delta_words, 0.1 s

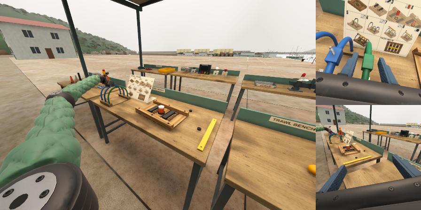R 680 186 55, -32 7 95, 91 -26 33, 110. L -458 332 1136, 51 55 66, 79 0 -61, 48. Base. Head 37 26. Camera 540, 0 45 89, 100 0 0

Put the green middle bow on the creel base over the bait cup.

R right 0 tipaway 0 L right 4 down 14 away 6 tipaway 0 B500500500
